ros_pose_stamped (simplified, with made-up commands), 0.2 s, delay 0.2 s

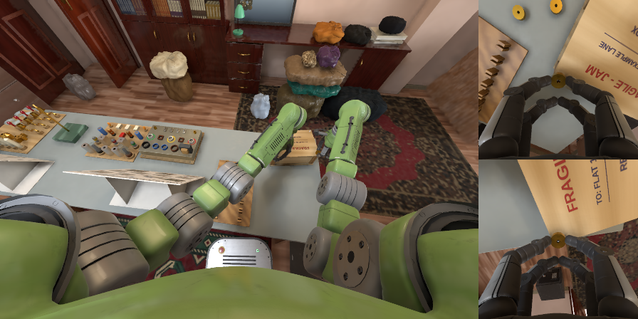R 543 -398 111, 0 0 -100, 96 -27 0, 19, tips 18 -17 147, 18 18 146, -18 7 143, -18 -7 143. L 521 -177 111, 0 0 -100, 47 -88 0, 18, tips 19 17 147, 18 -17 147, -18 -7 143, -18 6 143. Base. Camera 103 -2 757, 52 1 -85, 2 -100 0
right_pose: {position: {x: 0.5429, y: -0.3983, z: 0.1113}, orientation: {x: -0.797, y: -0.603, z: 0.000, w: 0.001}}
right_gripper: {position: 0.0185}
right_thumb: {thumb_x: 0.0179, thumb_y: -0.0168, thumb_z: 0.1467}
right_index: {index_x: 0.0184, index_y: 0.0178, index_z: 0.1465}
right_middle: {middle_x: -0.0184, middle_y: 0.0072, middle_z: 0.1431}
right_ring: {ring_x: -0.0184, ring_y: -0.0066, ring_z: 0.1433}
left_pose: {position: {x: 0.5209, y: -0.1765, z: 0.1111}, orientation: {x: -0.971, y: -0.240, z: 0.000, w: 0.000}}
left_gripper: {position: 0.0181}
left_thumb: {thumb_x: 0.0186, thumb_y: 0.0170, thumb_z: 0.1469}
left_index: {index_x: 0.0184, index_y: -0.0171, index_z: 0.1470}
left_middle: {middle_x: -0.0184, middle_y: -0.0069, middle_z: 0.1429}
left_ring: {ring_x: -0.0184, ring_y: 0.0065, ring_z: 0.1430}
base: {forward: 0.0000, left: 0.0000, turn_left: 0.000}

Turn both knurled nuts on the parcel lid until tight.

right_pose: {position: {x: 0.5313, y: -0.3861, z: 0.1104}, orientation: {x: -0.989, y: -0.148, z: 0.000, w: 0.002}}
right_gripper: {position: 0.0033}
right_thumb: {thumb_x: 0.0182, thumb_y: -0.0081, thumb_z: 0.1433}
right_index: {index_x: 0.0184, index_y: 0.0078, index_z: 0.1431}
right_middle: {middle_x: -0.0184, middle_y: 0.0059, middle_z: 0.1424}
right_ring: {ring_x: -0.0184, ring_y: -0.0049, ring_z: 0.1426}
left_pose: {position: {x: 0.5207, y: -0.1599, z: 0.1116}, orientation: {x: -0.974, y: 0.229, z: 0.001, w: 0.001}}
left_gripper: {position: 0.0031}
left_thumb: {thumb_x: 0.0186, thumb_y: 0.0096, thumb_z: 0.1439}
left_index: {index_x: 0.0194, index_y: -0.0056, index_z: 0.1426}
left_middle: {middle_x: -0.0184, middle_y: -0.0073, middle_z: 0.1434}
left_ring: {ring_x: -0.0184, ring_y: 0.0076, ring_z: 0.1431}
